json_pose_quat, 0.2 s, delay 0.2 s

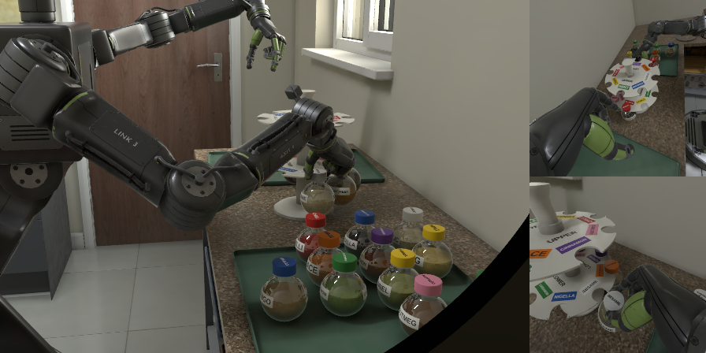R 578 -8 142, -18 53 -83, 95 32 0, 21, tips 15 21 124, 15 69 126, 7 45 63, -10 43 56, -22 42 51. L 513 379 340, -26 -22 -94, -64 77 0, 48, tips 15 -4 124, 15 -89 126, 7 -43 74, -10 -40 66, -22 -39 59. Base. Camera 264 -1141 489, 16 94 -29, 99 -17 0
{"right": {"position": [0.578, -0.008, 0.142], "rotation": [0.241, -0.556, -0.777, -0.172], "gripper": 0.021, "thumb": [0.015, 0.021, 0.124], "index": [0.015, 0.069, 0.126], "middle": [0.007, 0.045, 0.063], "ring": [-0.010, 0.043, 0.056], "little": [-0.022, 0.042, 0.051]}, "left": {"position": [0.513, 0.379, 0.340], "rotation": [0.162, 0.333, -0.927, 0.059], "gripper": 0.048, "thumb": [0.015, -0.004, 0.124], "index": [0.015, -0.089, 0.126], "middle": [0.007, -0.043, 0.074], "ring": [-0.010, -0.040, 0.066], "little": [-0.022, -0.039, 0.059]}, "base": [0.000, 0.000, 0.000]}

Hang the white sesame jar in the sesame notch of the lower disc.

{"right": {"position": [0.576, 0.006, 0.143], "gripper": 0.006, "thumb": [0.017, 0.041, 0.119], "index": [0.018, 0.049, 0.120], "little": [-0.021, 0.041, 0.052]}, "left": {"rotation": [0.162, 0.333, -0.927, 0.058], "gripper": 0.047, "thumb": [0.016, -0.003, 0.124], "index": [0.015, -0.090, 0.125], "little": [-0.021, -0.039, 0.059]}}
